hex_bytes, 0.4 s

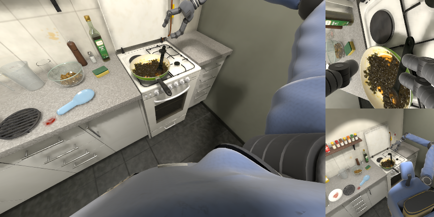R 44 292 850, -74 67 -9, 66 74 10, 63, tips 0 -43 177, 15 42 178, -15 41 178. Base. Camera 510, 0 82 57, 100 0 0

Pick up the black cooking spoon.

8008F58B1800800800A7E8008468028007C17FF8007C37FF7FB803801
